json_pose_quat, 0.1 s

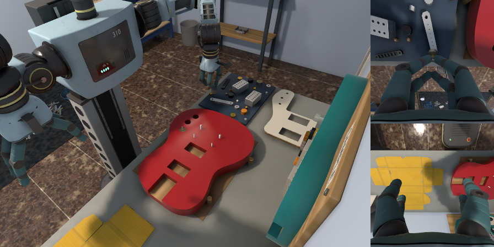R 354 -359 321, 0 0 -100, 0 100 0, 112, tips 19 -66 131, 19 66 131, -19 66 131, -19 -66 131. L 333 280 92, 0 0 -100, -1 -100 0, 1, tips 19 9 131, 19 -8 131, -19 -7 130, -19 4 131. Base. Camera 777 -415 684, -47 53 -71, 80 60 -7
{"right": {"position": [0.354, -0.359, 0.321], "rotation": [0.000, 0.000, -1.000, 0.000], "gripper": 0.112, "thumb": [0.019, -0.066, 0.131], "index": [0.019, 0.066, 0.131], "middle": [-0.019, 0.066, 0.131], "ring": [-0.019, -0.066, 0.131]}, "left": {"position": [0.333, 0.280, 0.092], "rotation": [0.002, -1.000, 0.005, -0.002], "gripper": 0.001, "thumb": [0.019, 0.009, 0.131], "index": [0.019, -0.008, 0.131], "middle": [-0.019, -0.007, 0.130], "ring": [-0.019, 0.004, 0.131]}, "base": [0.000, 0.000, 0.000]}

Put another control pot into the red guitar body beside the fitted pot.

{"right": {"position": [0.354, -0.360, 0.321], "rotation": [0.001, 0.000, -1.000, 0.000]}, "left": {"position": [0.333, 0.189, 0.106], "rotation": [0.002, -1.000, 0.005, 0.000], "gripper": 0.000, "thumb": [0.019, 0.003, 0.128], "index": [0.019, 0.004, 0.125], "middle": [-0.019, 0.003, 0.126], "ring": [-0.019, -0.007, 0.125]}}
